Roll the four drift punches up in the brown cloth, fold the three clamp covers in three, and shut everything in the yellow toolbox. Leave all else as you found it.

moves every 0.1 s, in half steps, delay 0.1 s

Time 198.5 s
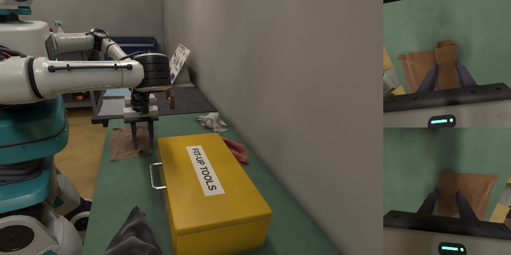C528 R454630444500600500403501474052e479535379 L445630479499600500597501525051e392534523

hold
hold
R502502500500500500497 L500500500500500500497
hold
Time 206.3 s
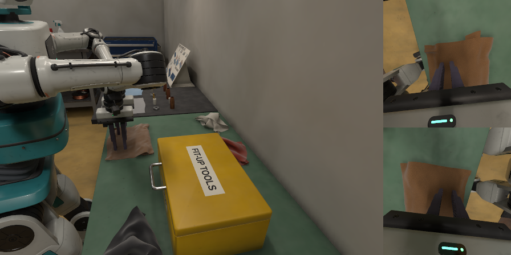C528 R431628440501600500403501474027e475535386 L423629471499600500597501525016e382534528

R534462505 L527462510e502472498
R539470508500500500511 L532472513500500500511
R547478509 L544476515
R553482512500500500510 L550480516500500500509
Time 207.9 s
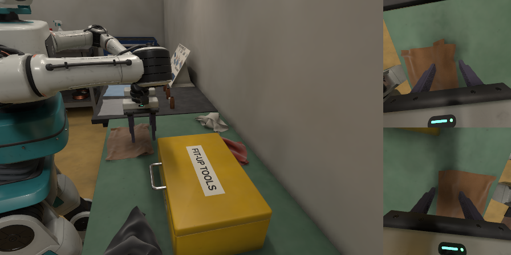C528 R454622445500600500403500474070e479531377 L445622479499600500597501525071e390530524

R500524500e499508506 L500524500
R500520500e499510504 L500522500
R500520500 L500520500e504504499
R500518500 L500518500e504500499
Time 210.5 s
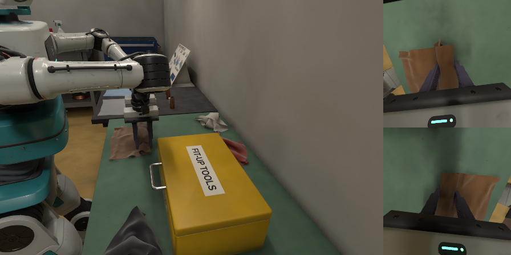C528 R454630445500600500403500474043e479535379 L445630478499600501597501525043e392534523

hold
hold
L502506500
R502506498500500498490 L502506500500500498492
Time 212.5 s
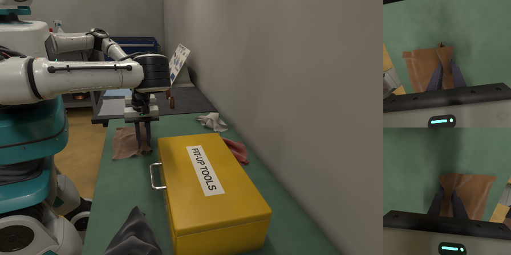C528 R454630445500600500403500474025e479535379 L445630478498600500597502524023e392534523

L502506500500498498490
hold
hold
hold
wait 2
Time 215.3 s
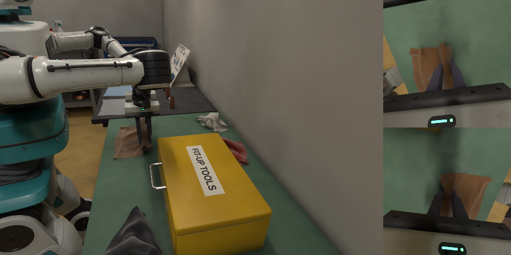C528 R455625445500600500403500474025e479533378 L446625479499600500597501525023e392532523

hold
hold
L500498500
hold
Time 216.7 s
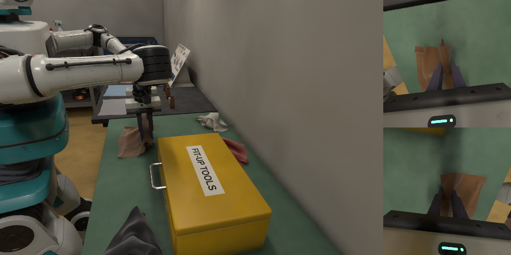C528 R458620446503600501403504474025e479530377 L449620480502600501597497524023e391529523

R523466506503500492500 L525466506504498490500
R523466506503500492500e499470496 L525466506504498490500
R523468506501502492500 L525466506502498490500
R525468506501500492500 L527468506501498492500
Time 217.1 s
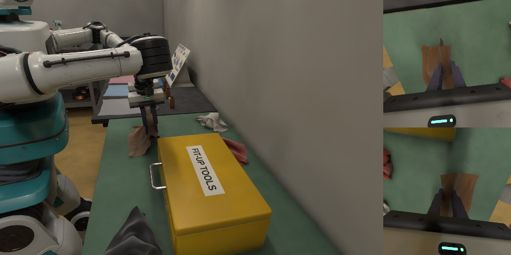C528 R463613447509600503404509474025e479524376 L454613481509600503597491524023e391526523

R525468508503500492500 L527468506501498492500
R527468506503500492500 L527466506502498490500
R527468506503500492500 L527468506502500488500
R525468506501500492500 L527470506502500490500
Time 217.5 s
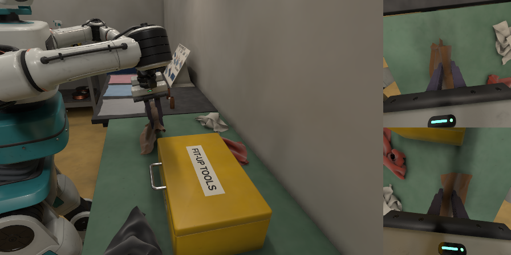C528 R469606449515599504405516474025e479520376 L460606482515599504596484524023e391524523

R525472508501500492500 L527472508501498492500
R523474508503500492500 L523474506503498492500
R517480505503500494500 L519480505501498492500e503488496
R512486502501500496500 L514486502e500490498
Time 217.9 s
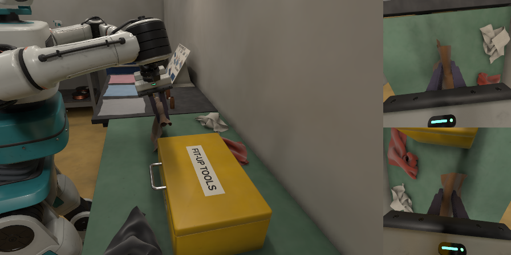C528 R475600450521598506406522475025e478517375 L466600484521598506594478524023e391522523

R506492501 L506492501501498496500
L502494500500498498500
L500496500
hold
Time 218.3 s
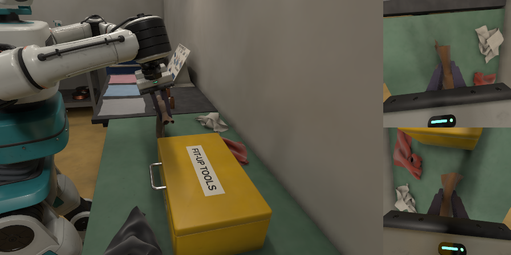C528 R477598450523597506406524475025e478516375 L468598484524597507594476524023e391520522

hold
hold
hold
hold
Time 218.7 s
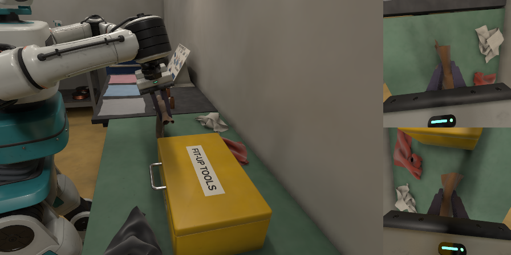C528 R477598450523597506406524475025e478516375 L468598484523597506594476524022e391520522

hold
hold
hold
hold
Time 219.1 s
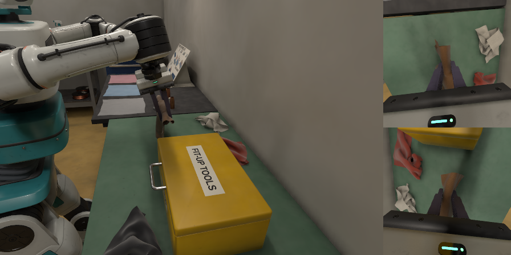C528 R477598450523597506406524475025e478516375 L468598484523597506594476524022e391520522

hold
hold
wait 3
R490498498502500498500 L492498499500498498500
R481500495 L483500495501498496500
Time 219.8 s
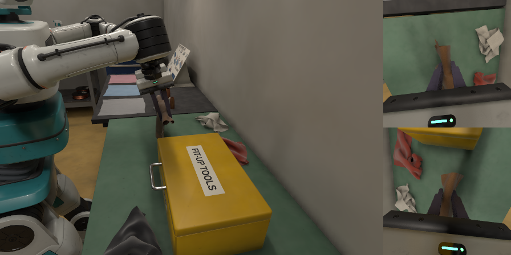C528 R477598450523597506406524475025e478516375 L468598484523597506594476524022e391520522

R471504491501500496500 L475504492501500494500
R463510490501500496500 L467510491
R457514489500500498500e494496511 L461514490498498498500
R453518489e494498513 L459518490
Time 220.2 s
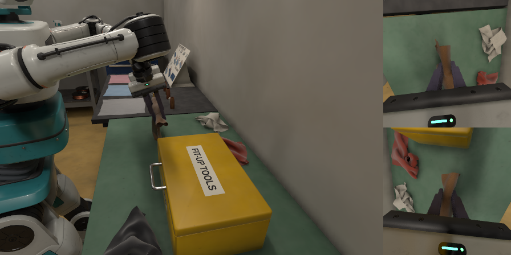C528 R470600449526596507407527475025e478516376 L461600483526596507593473524022e387521524

R453526489497500504500e496508514 L457524489500498502500
R453534489497500508500e498516514 L457532487499498504500
R455538489498500510500 L457538487497498508500
R455540489498498512500 L459540488494498511500
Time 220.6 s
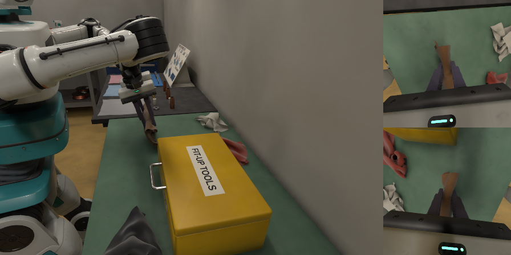C528 R460607446524597506406525476025e477517379 L452607480524597507594475524022e383523526

R457540489496498514500 L461540490496498514500
R461540490496500516500 L463540490496498512500e502512500
R461542490498500516500 L465540491496498514500e506512499
R463540492498498516500 L465540491496498514500e509518495
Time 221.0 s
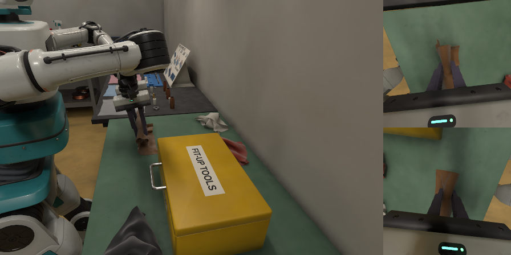C528 R452616444514599503404514475025e477523380 L443616478514599504596485524022e383527527

R467538493496498514500 L469538491496496514500e509514497
R471534493496500514500 L473534492496498512500
R475528494498500512500 L479528493496498510500
R481524495499500508500 L483524493497498506500
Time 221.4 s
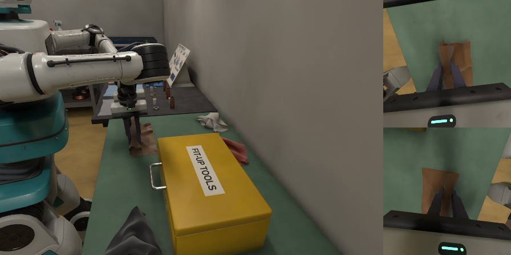C528 R445625442504600501403504475025e478530381 L436625476504600502597496524022e385530526

R484516498499498506490 L488516496497498504500
R488514498499498504491 L488512496497498504491
R494512497499500504490 L492512497499500504491
R498510498500500502490 L494512497500500502491
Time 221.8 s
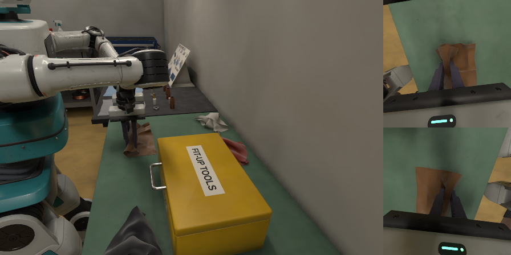C528 R441628442500600500403501474020e477533381 L434627476501600501597499526017e385532526

R500510498
hold
L496512499
hold
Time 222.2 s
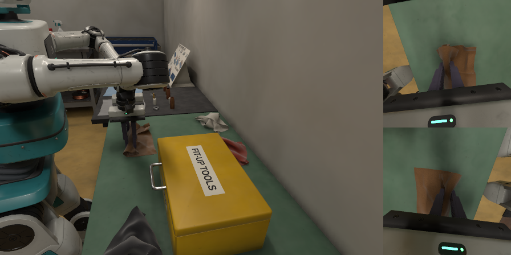C528 R441628442500600501403500474019e478534381 L433628475501600501597499525017e385532526

hold
hold
hold
hold
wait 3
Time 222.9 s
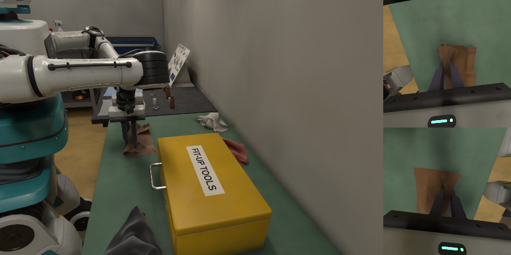C528 R441628442500600501403500474019e478534381 L433628475501600501597499525017e385532526

hold
R502506500497500506500 L498510500499498508500
R502504500496500514500 L498508500496498516500
R504502499495500521500 L500506500494498523500
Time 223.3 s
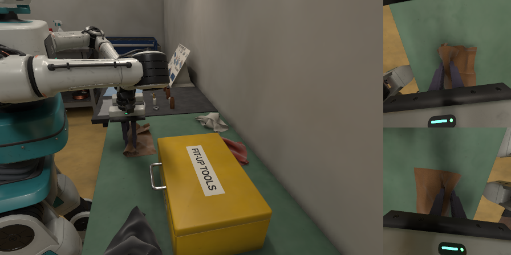C528 R441628442498600500403498474019e478534381 L433627475499600500597501525017e386532526

R504498499492500527500 L498502500493498529500
R502496500491500531500 L498500502493498533500
R500494500493500531500 L498498502493498533500
R498494498493500529500 L496496499493500531500
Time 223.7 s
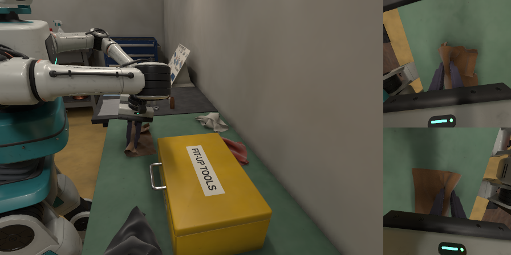C528 R441627442477597494406476475018e479540377 L433627476478597494594523525016e393534522

R496494497493500529500 L494496499493500529500
R494496499493500529500 L494496499491498529500
R494496499491500529500 L494496497491498529500
R494494499491500529500 L494496497493500529500
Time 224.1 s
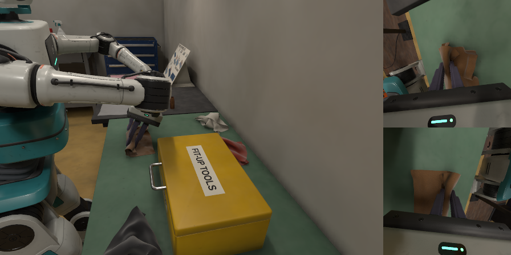C528 R440627441454588489415453477018e478548377 L432627475455589488586546523016e401538517

R494496499493500529500e487524518 L496496497493500531500
R496496499493500529500 L496494497493500531500
R496496499491500529500 L496494497493500529500
R496496499494500523500 L496496499494500523500
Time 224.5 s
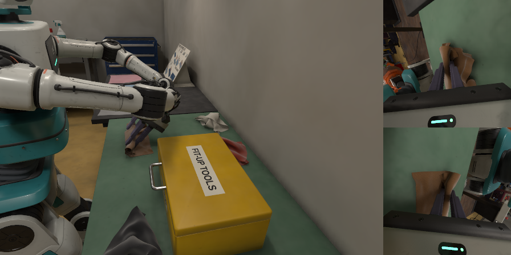C528 R439626441435574484429433480018e475554381 L431626475435574483572567519016e410545508

R496498499496500514514 L496498497495500517515
R496496499497500506500 L496496497
R496496499500500502500 L496496497
R494494499 L496492499
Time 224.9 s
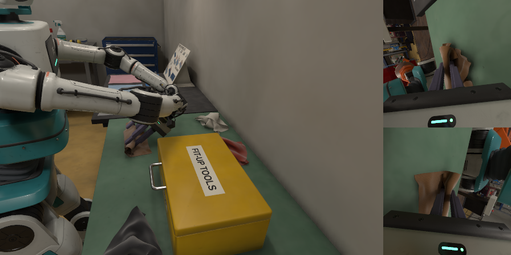C528 R439625441426564481438423483018e471558384 L430625475426564481562577516016e414549502

R494494497 L494494499
L496498499
R502498500
R506500501 L504500503
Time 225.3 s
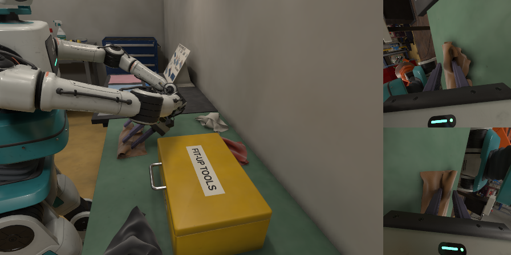C528 R438624441426564481438423483032e472558383 L429624474426565481563576516031e413548503

R510502504500500498500 L510500504
R517502505501500496500 L517500505503500496500
R523500506501500492500 L523500506503500492500
R527500506502500488500 L529500507502500490500
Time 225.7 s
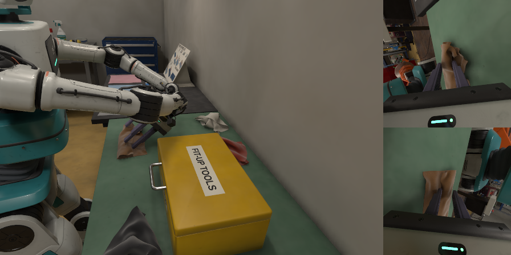C528 R440624441427565482437424482032e472557384 L431624475427566481563575517031e414548502

R531500507504500486500 L531500509502500486500
R533498507505500483500 L533498509505500481500
R531496509506500477503e516466488 L531496509508500477503
R523492506506500473500 L523494506508500473500
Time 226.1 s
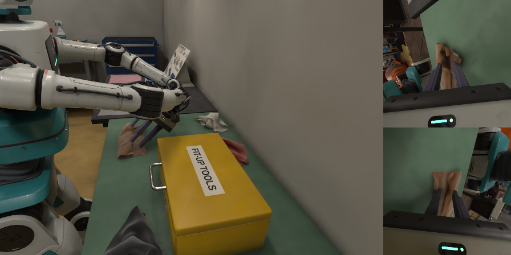C528 R447624443434573483429432481032e473554384 L438624477434573483571568519031e414545502

R514486504508500473511 L514488504507500471511
R510480502509500471500 L508480503507500471500e463454545
R506476501507500469508 L506476501509500469508e461450543
R502478500507500469500 L504478501509500469500
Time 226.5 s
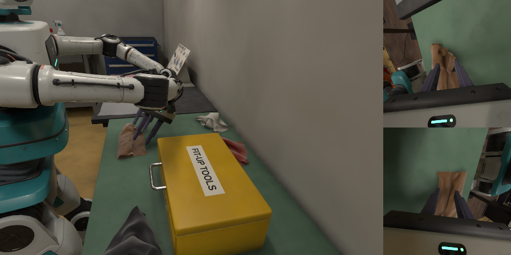C528 R451621444452587488416450477043e478545379 L442621478452587488584550522042e408537511

R500484500509500469508 L500482500507500469508
R494488499509500469500 L494486499507500469500
R488490496509500469509e503456496 L488490496507500471509
R483492495507500471500e497456506 L483492495507500471500
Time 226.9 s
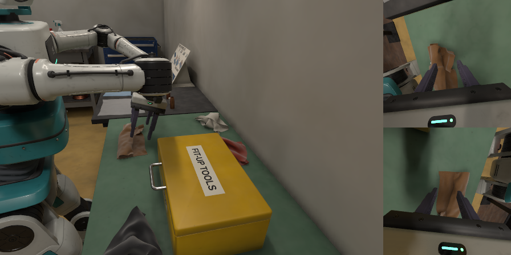C528 R450617444475597494407474475058e480535376 L442617478475597494593525525058e398528519

R479494495507500471505e492456515 L479496495507500471505
R479498495506500477500 L479498495506500477500
R484496496504500484500 L483496495504500484500
R492500499501500492500 L490500496501500492500
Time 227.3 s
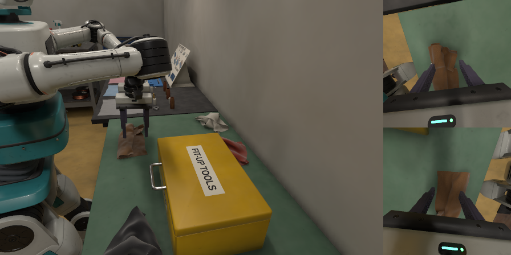C528 R446616443497600500403497474072e479526378 L438616477497600500597503526072e387525525

R498500500
hold
hold
R494502497500500500503 L492500497500502502503
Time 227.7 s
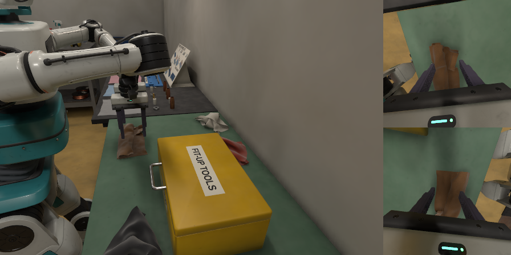C528 R445615442500600500403500474072e478525379 L437616476501600500597499526072e385525526

R486502496500500500510 L487502494500500500510
R481504493 L479504493500500500500
R477504492500500500516 L473504490500500500513
R473504490 L472504487
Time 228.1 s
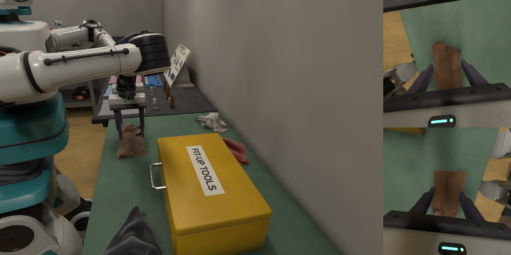C528 R442616442500600500403500474082e478525379 L434616475500600500597500525082e384525527

R473504492500500500504 L474506488500500500504
R479504493 L479504491
R487504494 L485502494
R492502497 L490502496
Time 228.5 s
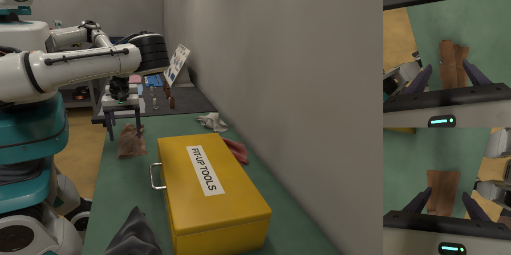C528 R437617440500600500403501474092e477525381 L428617473501600500597499525092e382526527

hold
hold
hold
R503500492500500500482 L500500510500500500481
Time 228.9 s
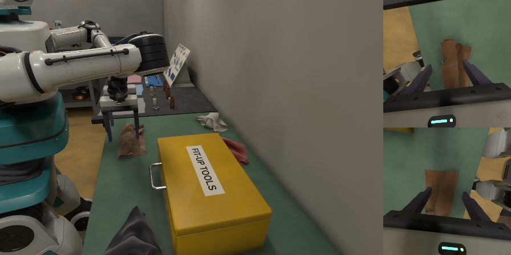C528 R436617439500600500403500474092e477525381 L427617472501600500597499525092e381526528

R505502483500500500460 L501502522500500500460e488494502
R506506475500500500460 L501504533500500500460
R507508469500500500460 L500506536500500500460
R509510469500500500460e510494475 L498510538
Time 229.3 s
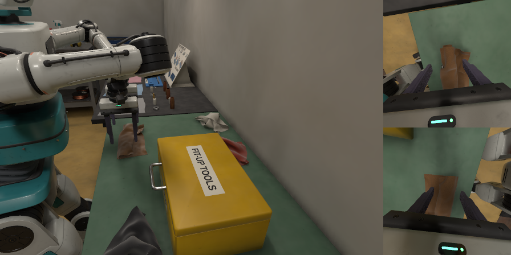C528 R437618435500600500403501474067e478525378 L427618478501600500597499525080e378526529

R507514471500500502465 L496516536502500500460
R506518477 L496518528502500500464
R505520483 L497520520
R502522488 L498522514
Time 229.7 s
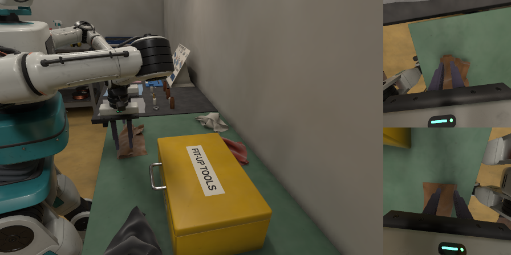C528 R439621429499600500403500474027e480526373 L426621485500600501597500525015e373527530

R501524492 L498524510
R503520496 L499520504500500500500
R502518500 L498516500
R500516500 L500516500
